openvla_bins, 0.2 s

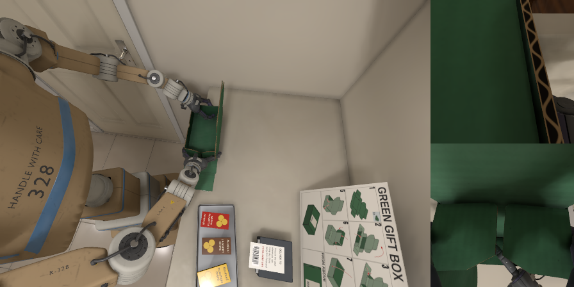R -62 34 863, 14 -40 91, -99 -12 10, 126, tips 0 -82 142, 0 78 143. L -11 -149 949, 70 31 64, 7 -92 37, 11, tips 0 16 145, 0 -11 144. Base. Camera 1670, -4 -41 -91

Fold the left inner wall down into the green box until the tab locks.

128 128 128 128 128 128 255 128 128 128 128 128 128 128 128 128 128 128 128 72 128 135 129 128 116 130 128 128 128
